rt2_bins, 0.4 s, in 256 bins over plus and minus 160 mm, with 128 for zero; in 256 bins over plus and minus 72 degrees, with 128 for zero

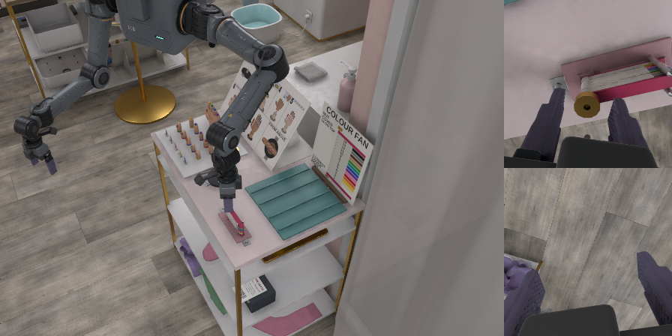R 526 -261 697, 0 0 -100, 0 -100 0, 94. L 428 561 861, 0 0 -100, 83 56 0, 45. Base. Camera 1297 1164 2097, -60 -36 -71, -51 86 0

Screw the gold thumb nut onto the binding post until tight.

0 128 128 128 128 128 128 0 128 128 169 128 128 128 132 128 128 128
